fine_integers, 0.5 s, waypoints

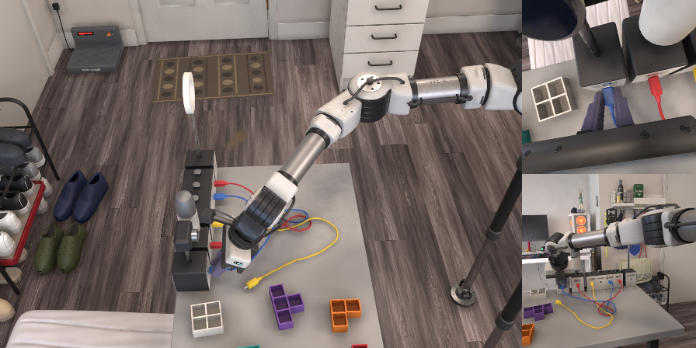R 877 409 851, 49 11 -87, 21 -98 0, 16. Camera 615 1029 1823, 16 -68 -72, -98 -20 -4
87656,40859,85103,-29596,-3200,-7953,1571

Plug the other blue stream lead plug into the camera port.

88110,40818,85096,-29526,-3156,-8157,0
